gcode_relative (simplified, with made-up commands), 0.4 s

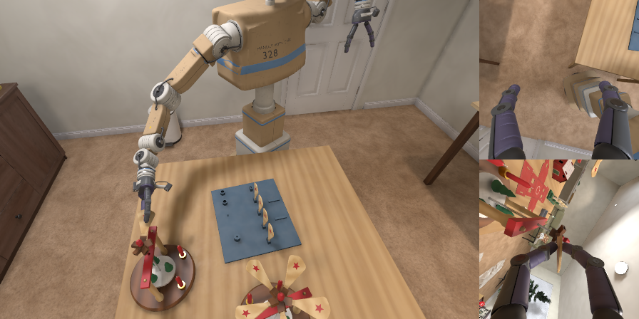R 370 -812 250, 90 -42 -14, 29 33 90, 4, tips 0 -11 146, 0 10 146. L 290 300 459, 33 -11 -94, -23 -97 3, 126, tips 0 75 146, 0 -74 147. Base. Camera 882 -809 920, -57 40 -71, 61 80 -3

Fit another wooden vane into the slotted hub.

T1 G91 G1 X0.0 Y0.0 Z0.0 A0.0 B0.0 C0.0 S24.8
T1 M100 (thumb) 0.0 -8.0 0.9
T1 M100 (index) 0.0 7.0 0.3
